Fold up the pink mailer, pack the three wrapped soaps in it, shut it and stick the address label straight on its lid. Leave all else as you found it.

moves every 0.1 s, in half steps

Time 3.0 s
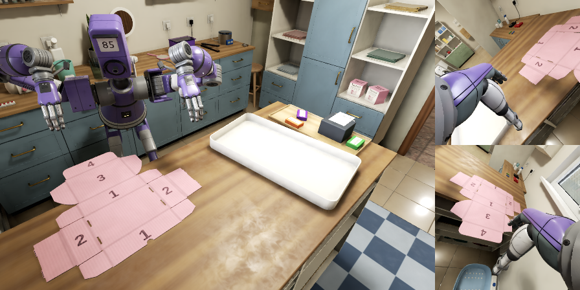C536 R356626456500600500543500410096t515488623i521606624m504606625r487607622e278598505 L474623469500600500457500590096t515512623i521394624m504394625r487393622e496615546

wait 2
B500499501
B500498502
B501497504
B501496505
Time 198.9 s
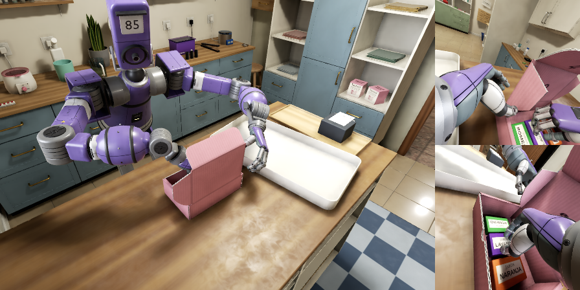C536 R489661412508600500599492509021t515529625i521565625m504565625r488566621e388614399 L528642419436554446436500577052t516485624i521418625m504418625r488417621e529629537

R500456502 L504494542503512484500t499490500i500511500m500511500r500511500
R487432505505506497500t500500499 L474490540504518478500t499489500i500512500m500512500r500512500
R467426514517514495500t500502499e458468498 L466490538505520476500t500491500i500511500m500511500r500512500
R448430506524520493500 L465492540505520476500t500496499i500503499m500501500r500506500
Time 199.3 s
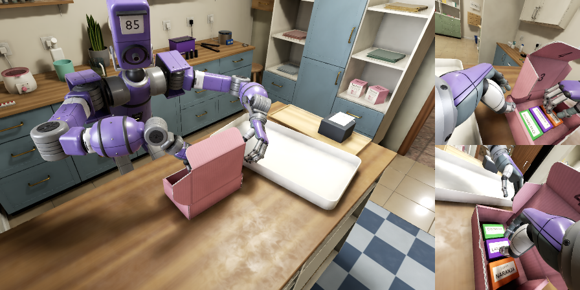C536 R486649414510599505599489503023t516527625i521565625m504565625r488566621e384609399 L525641428439565455445507583029t515475624i521431625m504430625r488430622e529626543

R435448491526522491500 L465492540503520476500t501483495i500510498m500504499r500504500
R424470474526522491500t499501500 L465494540503520476500t500499500i500502500m500503500
R417482459526522491500 L466490538503520476500t501490497i500507499m500505499
R412492450528522493500 L464490538505522476500t499507502i500498501m500500501
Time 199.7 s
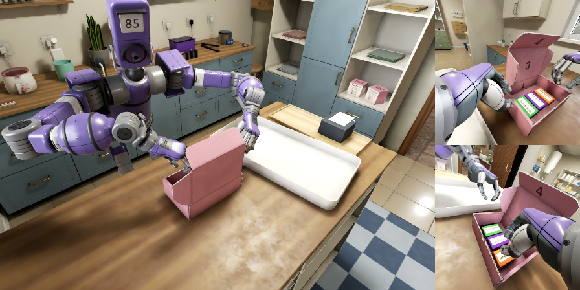C536 R470640410520596522597483484022t515528624i521565625m504565625r488566621e363610400 L518640438446576464460514591016t516467623i521437625m504434625r488434622e529623550

R412496450528520493500 L465492534505520476500t500497500i500502500m500501500
R427494448526522491500t500494500i500506500m500506500r500505500 L466494526505520476500t499507502i500497501m500500501
R456494446526522491500t500489500i500512500m500512500r500511500 L464496515505520476500
R480498447528522493500t500485500i500516500m500516500r500513501 L464498499505520476500
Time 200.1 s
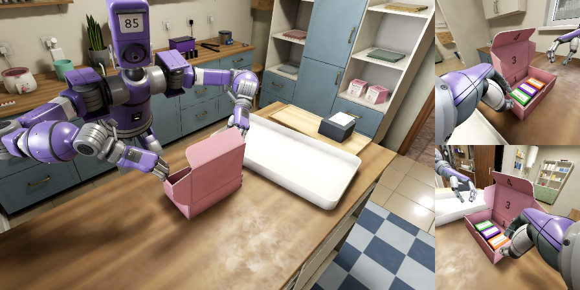C536 R456638399531588536592482465032t515523625i521571625m504571625r488571621e347614404 L511638444456586474477517596019t515470624i521436625m504435625r488434622e529621552

R486500446528524493500r500511500 L464500485505520476500
R486498446526524491500t500493500 L465500472502520478500i500499500
R484496446526524491500e482502507 L462502466503520476500
R484498448528522491500 L463502462503520476500e507492436
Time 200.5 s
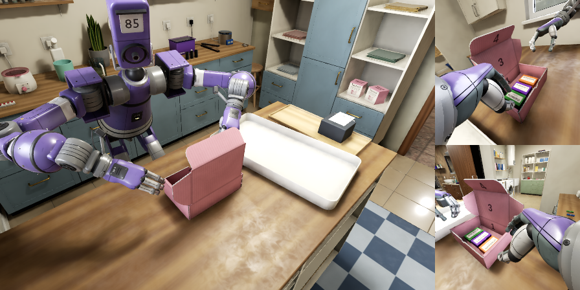C536 R453638388543577547583486446055t515512625i521582625m504582625r488582621e344615406 L503639439469593482494517598022t515472624i521435625m504435625r488434622e530622542

R484496446528524491500 L461504460505520476500
R497498442526522491500 L461502460503520476500
R517506434524520493500 L463504462503520476500
R539508428520518494500 L464506458503520476500
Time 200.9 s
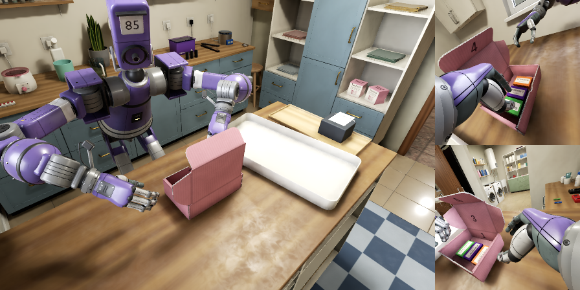C536 R453637375556564553573494431055t515512625i521582625m504582625r488582621e345617405 L496640431484598488512514598022t515472624i521435625m504435625r488434622e530620527

R558510426513514495500 L463512452505520476500
R568514424511510496500e595506472 L469524443502516480500
R572514425509508498500 L482542437500510488500
R579512444507508497500 L493560444501504494500
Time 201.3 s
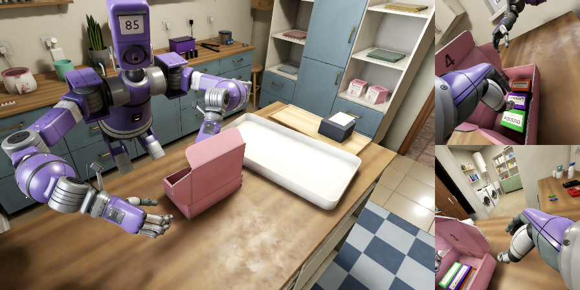C536 R467639359562556554567499426055t515512625i521582625m504582625r488582621e365619399 L490645419497600492525509596022t515472624i521435625m504435625r488434622e527620512

R585514484504508499500 L502574460500502498500
R568512508 L505562476e494524491
R533504509500502500500 L504530493
hold
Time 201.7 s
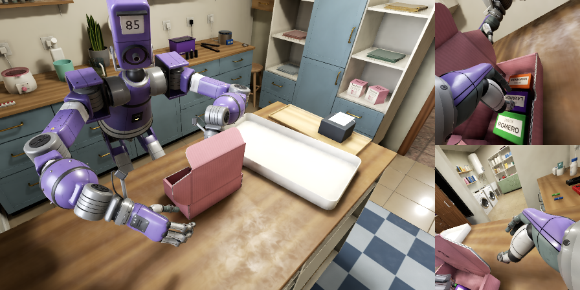C536 R480641357564555554564500423055t515512625i521582625m504582625r488582621e377621399 L490657413497600492526508596022t515472624i521435625m504435625r488434622e525624508

R500500500
hold
hold
R518504512 L500514500
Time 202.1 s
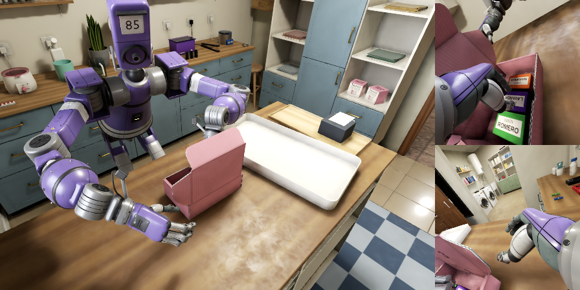C536 R480641357564555554564500423055t515512625i521582625m504582625r488582621e377621399 L490657413498600492526509596022t515472624i521435625m504435625r488434622e525624508

R532508525 L500528500
R527506528 L500528500
R507500524 L500518498
R485498522 L500518500
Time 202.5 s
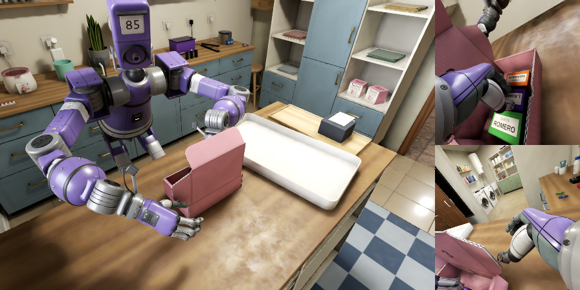C536 R485642363564555554564500423055t515512625i521582625m504582625r488582621e377621399 L490661413497600491526509596022t515472624i521435625m504435625r488434622e525627509

R473500521 L500522500
R472502525 L500524500t500500501
R477500534e457488501
R486500540e465484501
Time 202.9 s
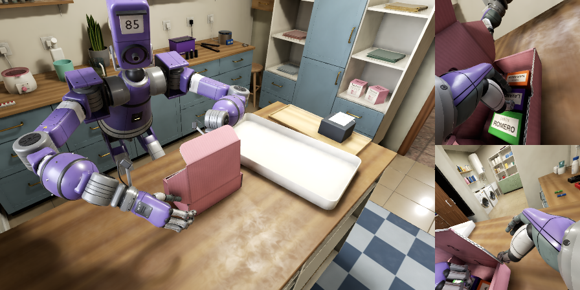C536 R479642369564555553564500423053t514514624i521582625m504582625r488582621e368620399 L490661413498600492526509596022t515471624i521435625m504435625r488434622e525627509

R497498544t501497500
R513498546t503494500
R526498544 Lt501500501
R537500538t505492500
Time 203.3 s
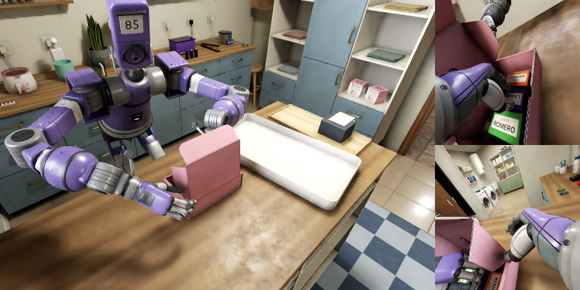C536 R480641378564555553564500423052t512515624i521582625m504582625r488582621e365617399 L490661413498600492526508596022t514472624i521435625m504435625r488434622e525627508

R545502528t506492501
R550502514 Lt501501501
R551502500t505498501
R547504489
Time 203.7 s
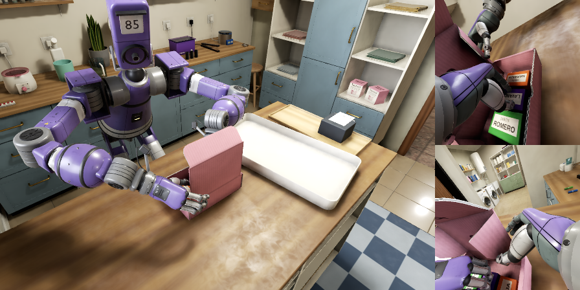C536 R489641382564555554564500423061t516506625i521582625m504582625r488582621e372616398 L490661413498600492526508596021t514471625i521435625m504435625r488434622e525627508

R540504482t503503500 Lt502502501
R528502481t502504500
R517502487t501506500
Rt500506500
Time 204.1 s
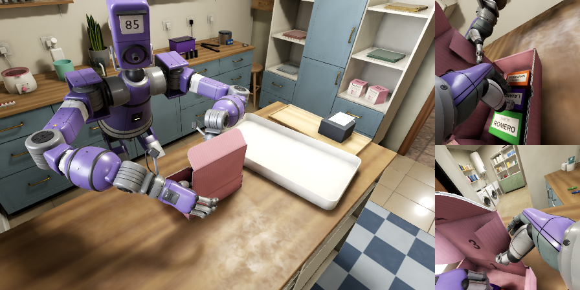C536 R495641379564555554564500424060t517507625i521582625m504582625r488582621e379618398 L490661413498600492526508596021t515471625i521435625m504435625r488434622e525627508

R500502498t500507500
R478502510t500507500e472486498
R451500519t499507500
R434498505t499505499 Lt501503500
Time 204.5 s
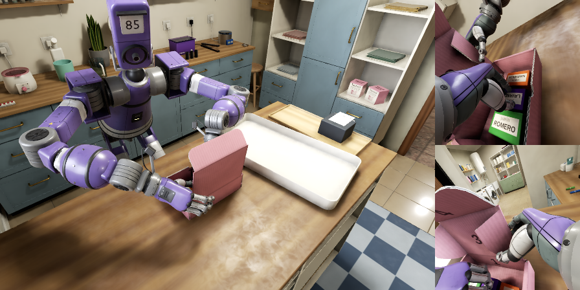C536 R490641381564555554564500423055t517512625i521582625m504582625r488582621e373616398 L490661413498600492526509596021t515471625i521435625m504435625r488434622e525627508

R426500483t498504499 L500524500
R430502461t499501500 L500514500
R442502452500498500500t499502500i500497500m500497500r500497500 L500500500
R472494468497490504500t500504501i500495501m500495500r500495500 L500472498
